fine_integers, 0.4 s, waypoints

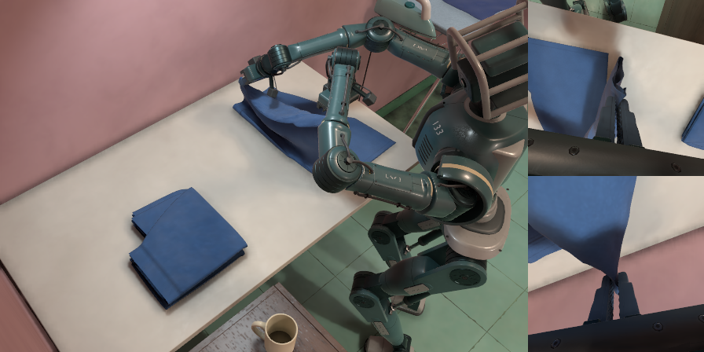R 728 -130 978, 60 -17 -78, 46 87 16, 9. L 381 71 1104, 0 1 -100, 47 88 0, 5. Base. Camera 207 1114 2107, 21 -61 -77, -93 -37 3
72838,-12952,97816,6572,23720,-69,859,38128,7079,110400,-7532,-30462,-87,493,0,0,0

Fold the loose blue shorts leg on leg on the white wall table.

73725,-11082,98660,6687,23555,421,429,39115,8955,111132,-7538,-30466,-100,0,-1,-3,-1
